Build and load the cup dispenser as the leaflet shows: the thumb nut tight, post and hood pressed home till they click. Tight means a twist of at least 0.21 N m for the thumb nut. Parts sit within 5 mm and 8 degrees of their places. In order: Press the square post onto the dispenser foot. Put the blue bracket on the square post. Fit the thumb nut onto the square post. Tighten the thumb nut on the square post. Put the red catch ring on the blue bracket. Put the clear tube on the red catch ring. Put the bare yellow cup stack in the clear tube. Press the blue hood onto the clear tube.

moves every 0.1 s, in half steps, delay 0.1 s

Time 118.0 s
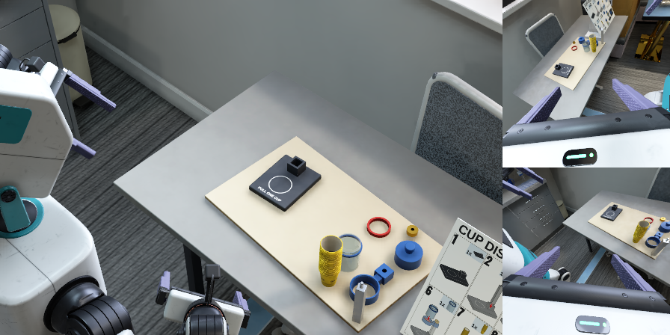C547 R469823475490563577594531488128e467848390 L412814572575565489479507403128e306819593

hold
R500494500 L500494500
R500480500e502480500 L500480500e502482500
R500464500e500464500 L500464500e500464500
R500456500e500456500 L500456500e500456500
R500456500e502456500 L500456500e502458502
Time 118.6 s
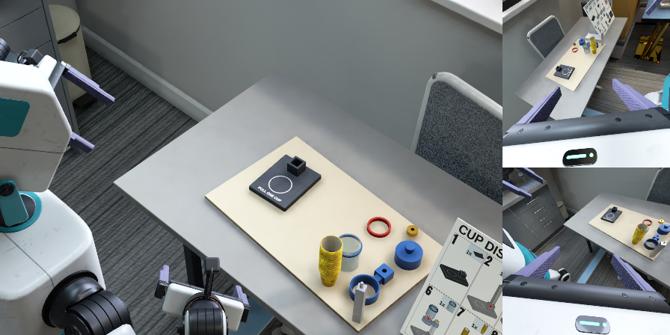C547 R469816475490562577594531488128e468841390 L412807572575565489479507403128e306813594

R500464500e498464500 L500462500e498460498
R500478500e492478502 L500478500e494470496
hold
hold
hold
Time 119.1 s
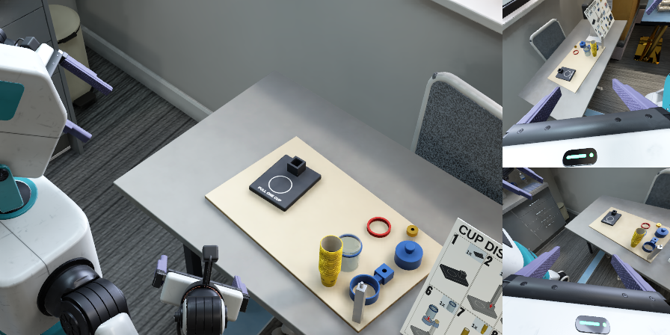C547 R469811475490563577594531488128e467835390 L412802572575565489479507403128e305807593

hold
hold
B501500498
B503500492
B507500482
B512500472
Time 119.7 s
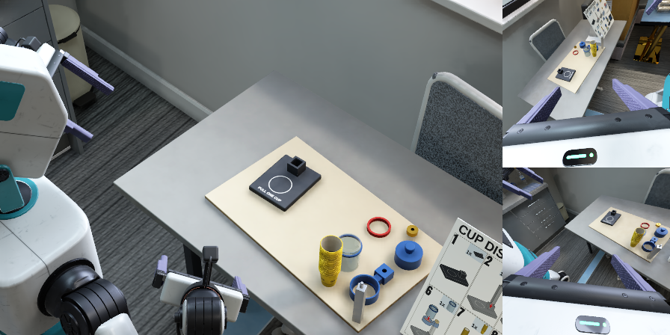C547 R469810473492562578594531485128e465835388 L415802572575565487476507403128e310807596

R502500500 B516499462
L504500500 B519499453
B522499446
R500500498 B525499439
B527498433
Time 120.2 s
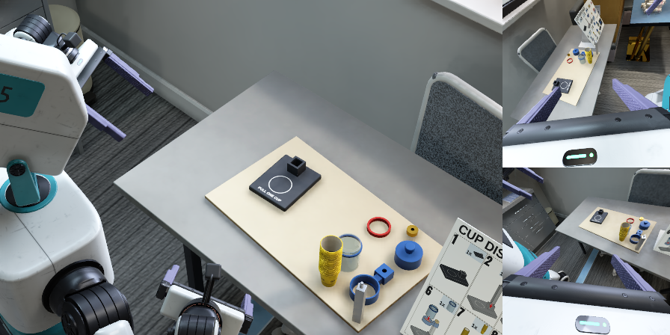C547 R475810464505562578590531470128e456835380 L438802571571565475461507408128e343807614

B529498428
B530498425
B531498423
B532498422
B532498422
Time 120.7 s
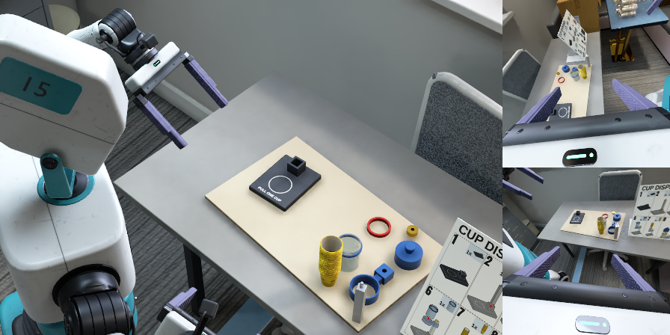C547 R482810444529562573576531443128e439836372 L480802557560565453434507425128e398807628

B531497423
B529497427
B527498431
B525499437
B523499444
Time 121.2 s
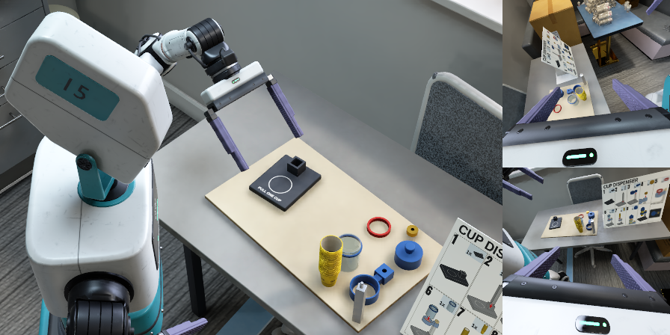C547 R482810426548562562558531424128e421836368 L511802535545565439416507446128e452807625

B520499451
B517499459
R500500500 B513500468
L498500502 B509500478
R500500502 B505500488
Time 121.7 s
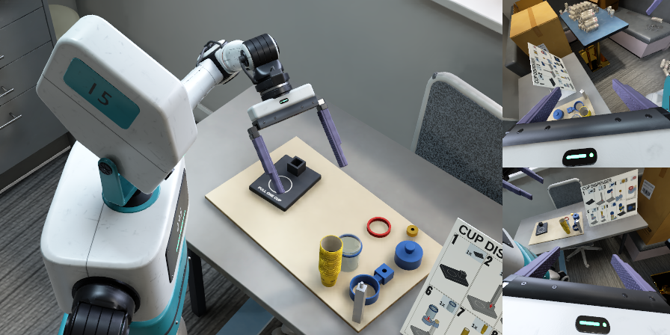C547 R481810417556562555547531417128e411835368 L525802521536565433409507458128e479807619

hold
hold
L500500502
hold
hold
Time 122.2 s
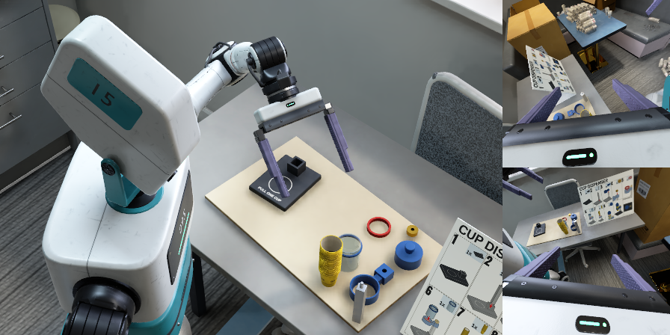C547 R480810417556562554546531417128e411835368 L526802520535565433409507459128e480807618

hold
hold
L510526493502492504460
L519554487504482508460
L527576480507474510460
L533588478509470511500
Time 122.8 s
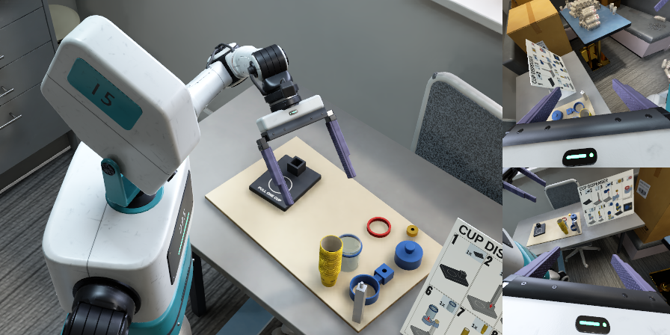C547 R480810417556563554546531417128e411835368 L529810518538568438413505451128e482809617

L535594476509468511460
L535596476509466511460
L535596476509466511476
L535596476509466511500
L533596478509466511500
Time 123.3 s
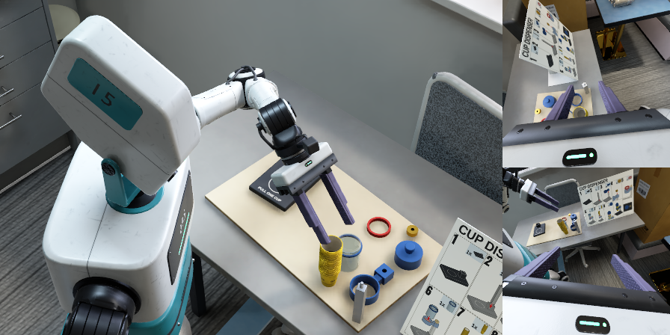C547 R480810417556563554546531416128e411835368 L539839511547578459434500425060e494821604

L531594478509468511500
L525578482509474510500
L517556487506480508500
L510528493
L502508498
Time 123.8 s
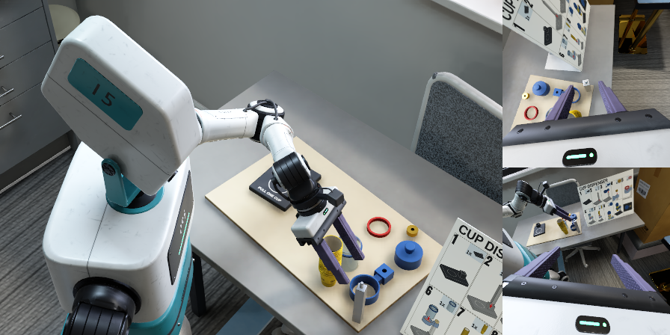C547 R481810416556563554546531417128e411835368 L545857506547584474451500413060e500830592

L500500502500498500500
hold
hold
L508520496500496500500
L513540491500492500500
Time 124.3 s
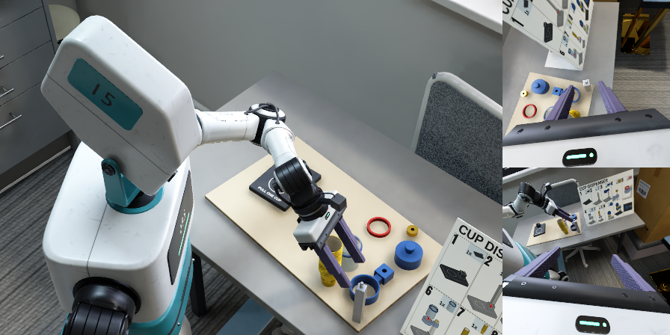C547 R480810417556562554546531417128e411835368 L545858506548584474452500412060e499831591

L515546489500492500500
L517544491500494498500
L518544493
L518540493
L515538491
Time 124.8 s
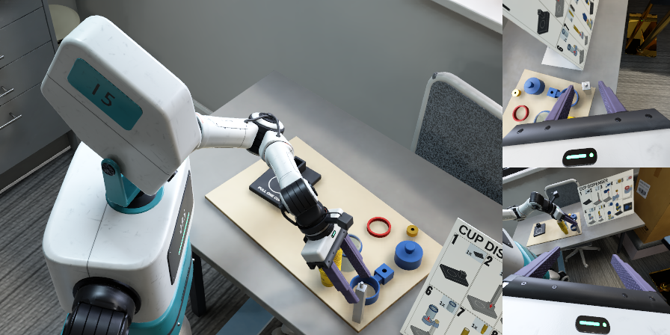C547 R480810417556562554546531417128e411835368 L551871504549584477457500410060e498836589

L512532493
L508518498
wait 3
L500500500500500500460
L500500500500500500460
L500500500500500500460
hold
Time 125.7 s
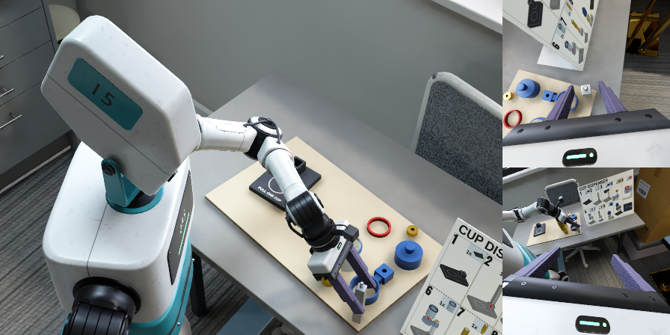C547 R480810417556562554546531417128e411835368 L552876503549584477457500410060e497837588

hold
L500500500500500500460
L500500500500500500476
hold
hold
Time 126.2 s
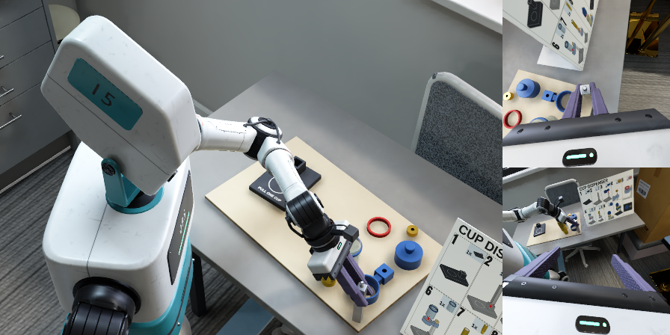C547 R480810417556562554546531417128e411835368 L552876503549584477457500410019e497837588

hold
L500486500
L498462502
L497434510
L494416526500502500500
L490410537500504502500
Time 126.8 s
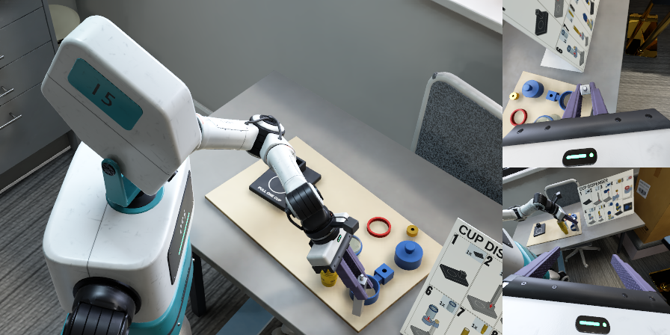C547 R481810416556562554546531417128e411835368 L552865505549584476456500410019e500832590

L489410543500506502500
L489408543500506500500
L489408545
L489412547500504500500
L487416553500506500500
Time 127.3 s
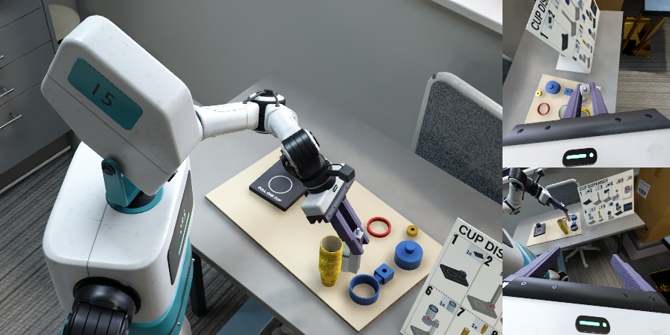C547 R480810417556562554546531417128e411835368 L548840516548584474453500412019e500820598

L486426563500506500500
L482438575502506500500
L479456585502506500500
L475476592500504502500
L479492583500504502500
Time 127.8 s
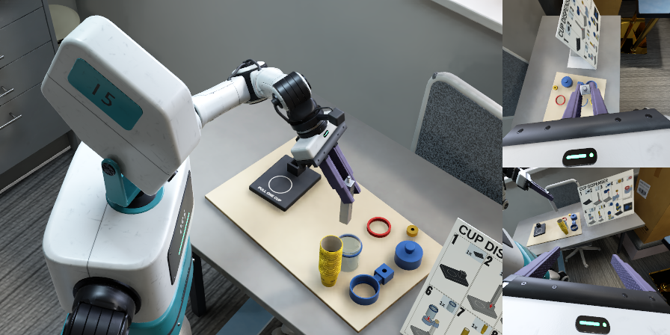C547 R481810416556562554546531417128e411835368 L543824536546584472447500415019e485809615

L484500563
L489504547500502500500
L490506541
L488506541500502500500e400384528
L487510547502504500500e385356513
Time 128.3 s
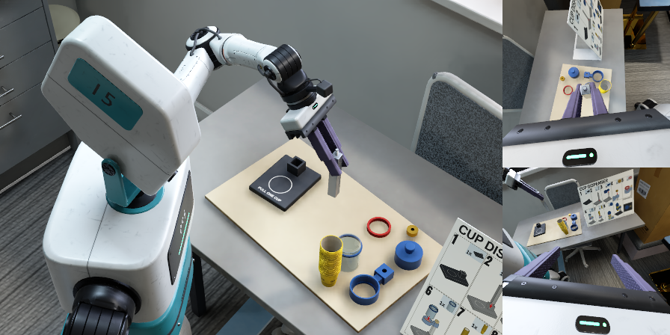C547 R481810417556562554546531417128e411835368 L539824552545584470445500416019e460790626

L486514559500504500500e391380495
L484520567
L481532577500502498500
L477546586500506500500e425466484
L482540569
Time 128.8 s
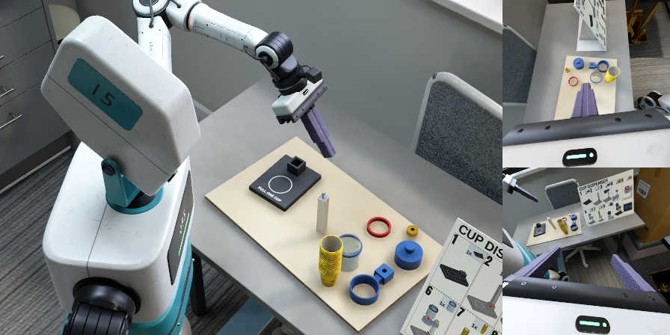C547 R480810417556562554546531417128e411835368 L534831570544584469442500418000e434769623

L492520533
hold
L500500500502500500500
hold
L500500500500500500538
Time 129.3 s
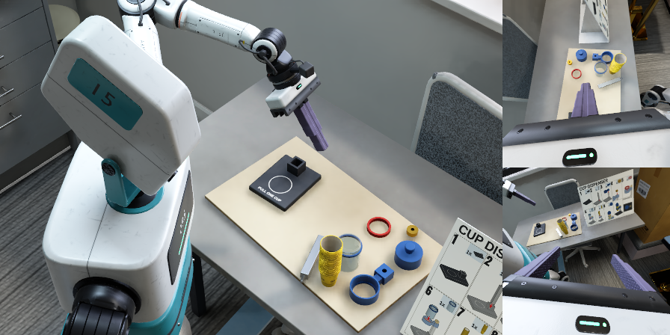C547 R480810417556562554546531417128e411835368 L532835577544584468441500419000e432768622

L498506496502506502500
L495516490506516502500
L495526484510524501500
L493532480512530503500
L491534479512532505500
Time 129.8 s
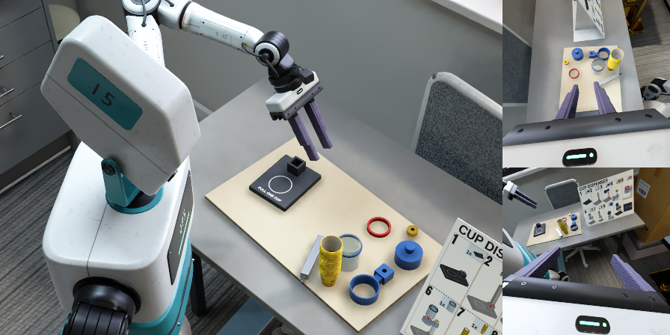C547 R480810417556562554546531417128e411835368 L531839574538586467430503428038e437771624

L491536481512534505500
L491536481514534503500
L491534481514534503500
L491534481514534503500
L493536480512532503500
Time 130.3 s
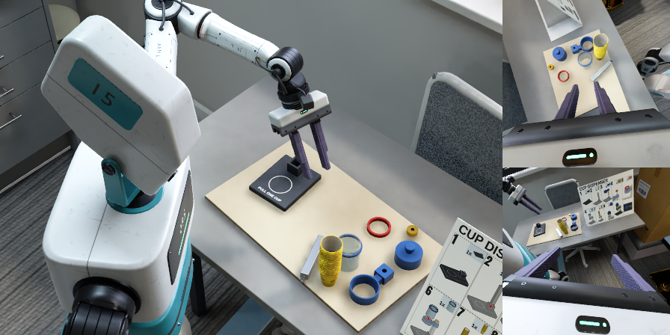C547 R480810417556562554546531417128e411835368 L529850568522592469409508459038e449779626

L493536480512532505500
L493534480514534505500
L491536483514534503500
L491534483514534503500
L491534481514534503500
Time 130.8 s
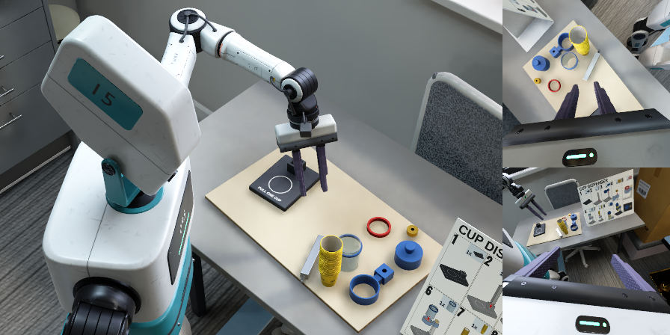C547 R481810417556562554546531417128e411835368 L527859563511596475401508487038e461793626

L493534482512532503500
L493536482512532505500
L495540482514534505500
L501552480514534503500
L507562478514532503500
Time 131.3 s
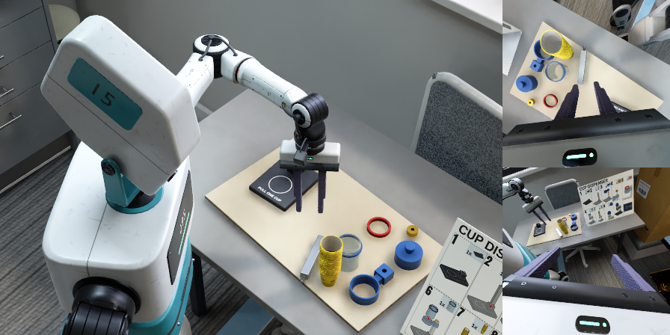C547 R480810417556563554546531417128e411835368 L525869558500599485402503521038e474809620

L513562481510524501500
L517554487504512500500
L512536493502504500500
hold
L502500498
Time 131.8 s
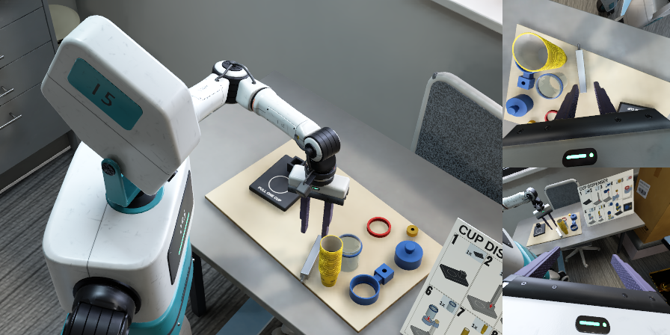C547 R481810417556563554546531417128e411835368 L528883554496600492407500536038e480818615

hold
hold
hold
L504516500500502500500
L506534498500504500500
L504542496
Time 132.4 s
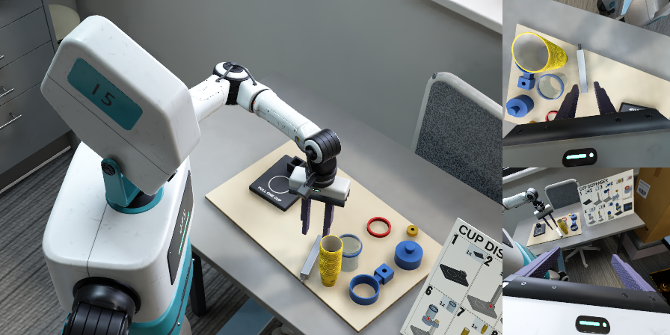C547 R480810417556562554546531417128e411835368 L529886554497600492407500537038e480820614

L502540496500502500500
L502536496
L502530496
L502518498
L500506500
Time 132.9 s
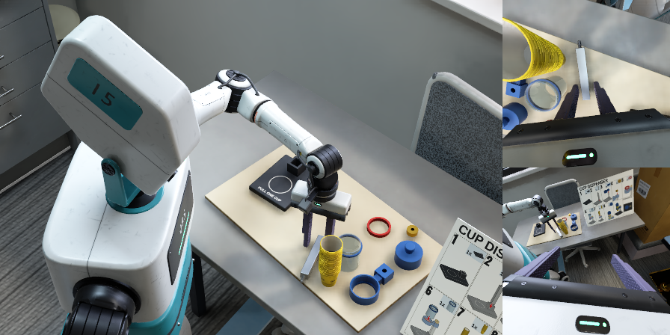C547 R480810417556562554546531417128e411835368 L529895553496600492407500537038e480823613

hold
hold
L500500502500500500462
hold
hold
hold
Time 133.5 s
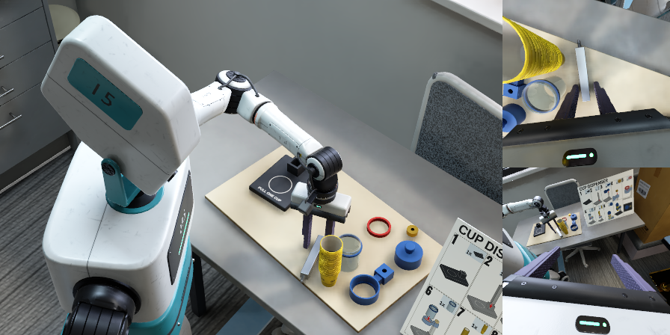C547 R480810417556562554546531417128e411835368 L529895553497600492407500537019e480823613

hold
hold
L498498502
L489486515500504500500
L484476533500510500500
L505482554498520500500
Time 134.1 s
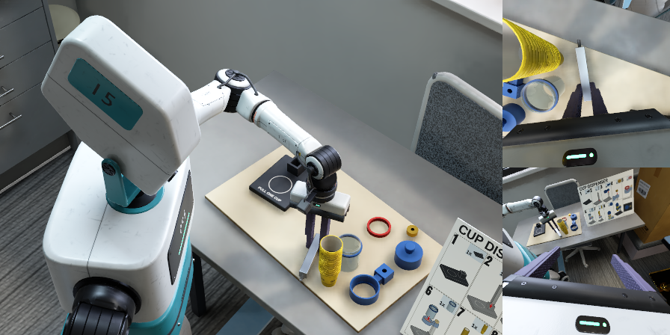C547 R481810416556562554546531417128e411835368 L528893555497600492408500540019e477820616

L532492570498530500500
L547498577500536502500
L547500575502536500500
L542504572502530498500
L538508566502524498500
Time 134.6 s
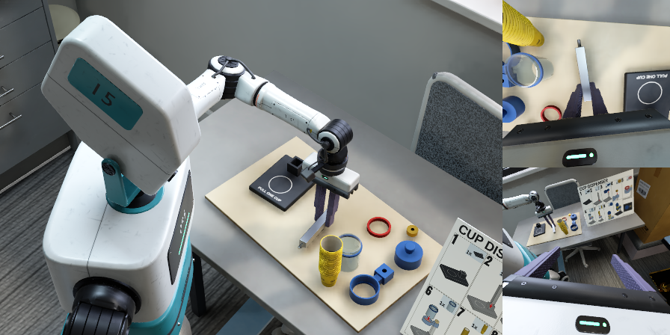C547 R481810417556562554546531417128e411835368 L537892575494600493424500565019e477815617

L527514546500516500500
L514518527500508500500
L507510512
L500502504
hold
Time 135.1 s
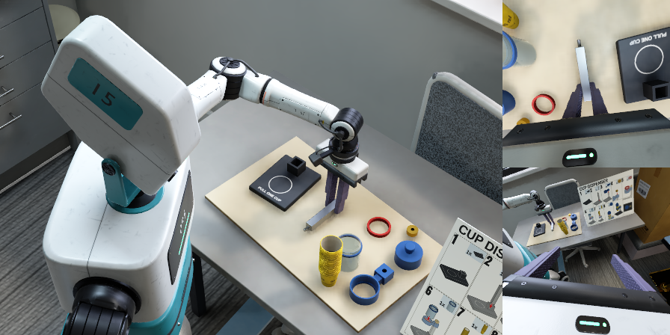C547 R480810417556562554546531417128e411835368 L542895584494600494431500572019e478816617

hold
L500500500500500500523
hold
hold
hold
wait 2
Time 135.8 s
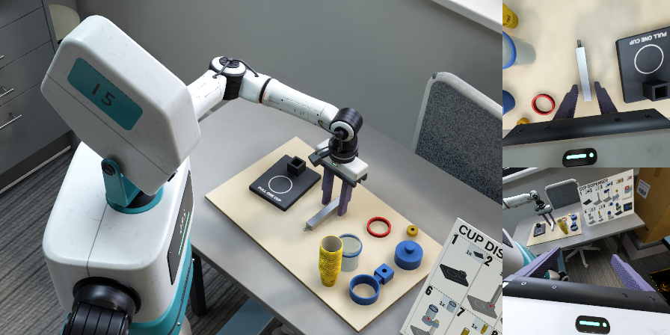C547 R480810417556562554546531417128e411835368 L542895584494600494431500572042e477816617

L500500498
L496500496506500496500
L492498492511500489500
L487496489517500483500
L483494487521500479500
L483496485521500477500
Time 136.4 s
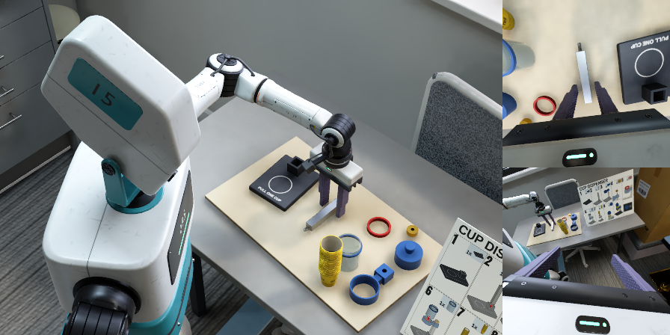C547 R480810417556562554546531417128e411835368 L539894582506600506431499572042e474814619

L483498485521500477500
L483500483521500477500
L481500485521500479500
L481500485521500479500
L485502485521500479500
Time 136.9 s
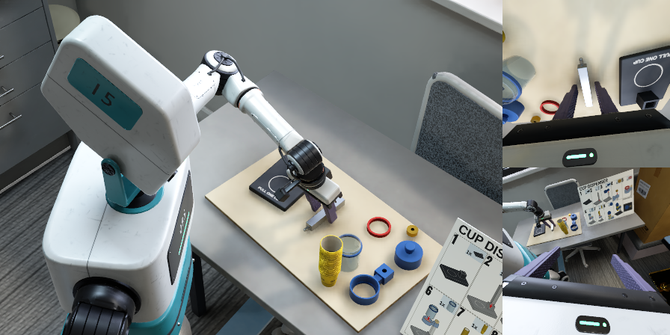C547 R480810417556562554546531417128e411835368 L535894578525594524431500572042e472816619

L487504487517500483500
L491502490511500487500
L496500496506500494500
hold
hold
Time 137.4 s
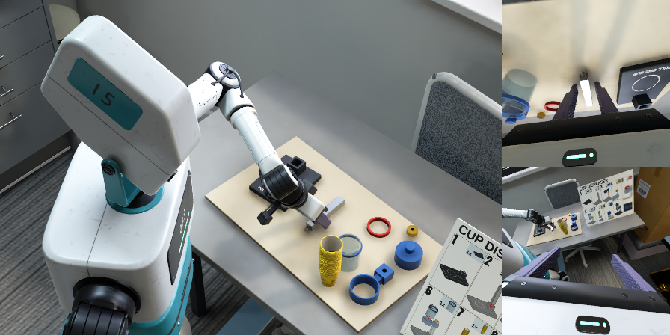C547 R480810417556562554546531417128e411835368 L532894575536587535431500572042e473821617

L500500500500500500460
L500500500500500500460
L500500500500500500460
hold
L500500500500500500468
hold
L500496500
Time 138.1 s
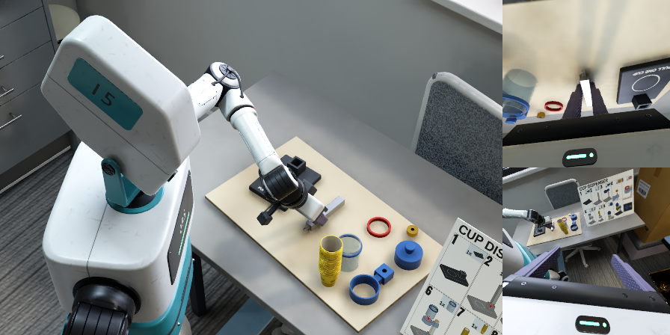C547 R480810417556562554546531417128e411835368 L532894575536587535431500572019e473821617

L500472500498498500500
L498446504492494500500
L495442510482488501500
L493448514474482500500
L493460514472478500500
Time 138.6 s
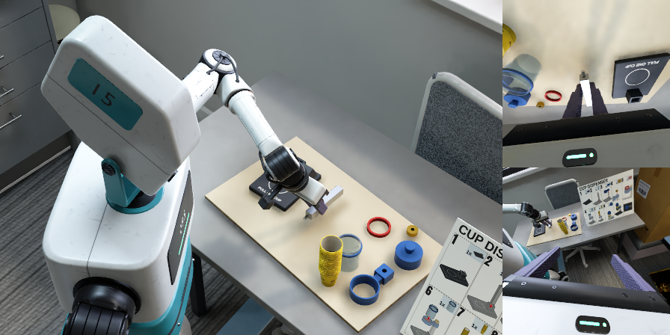C547 R481810417556562554546531417128e411835368 L531882577533591526425509565019e469809622

L493468514470476500500
L493474514470478500500
L493476514470478500500
L493474514470478498500
L493472514470478498500
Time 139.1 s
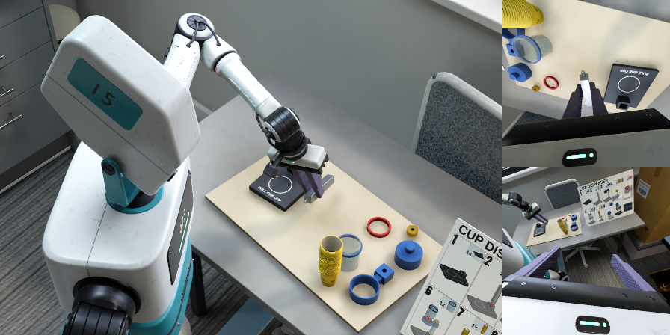C547 R481810417556562554546531417128e411835368 L529874581530595504412527539019e457788626

L493474516470478500500
L495474516470478500500e454448495
L495476516470478500500
L493476516470478500500
L493478520470478500500
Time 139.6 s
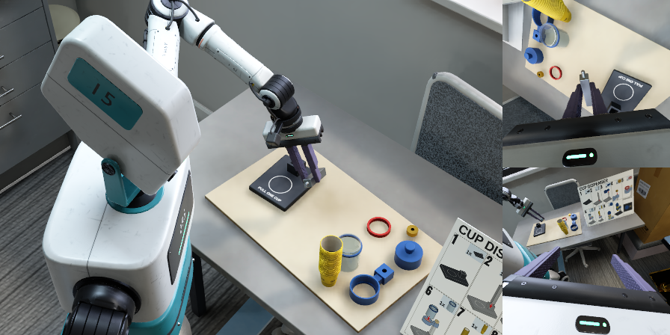C547 R481810417556562554546531417128e411835368 L527867586532593482407534510019e444773625

L495480520470478500500
L493480520470476500500
L493480522470476500500
L493482524470478500500
L493484524470478500500
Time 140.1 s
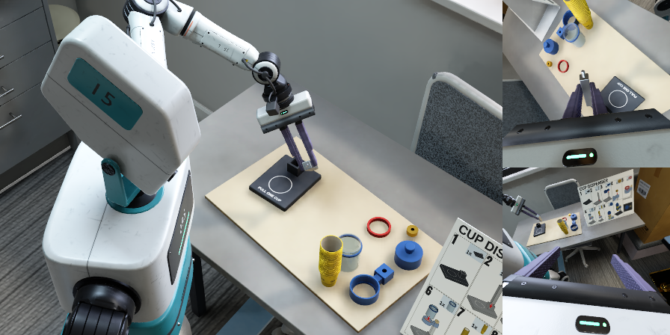C547 R480810416556562554546531417128e411835368 L526862592538586466408534482019e434770623

L492486527470478500500
L492486529470478500500
L492488531470478500500
L492490533470478500500
L492492533470478500500
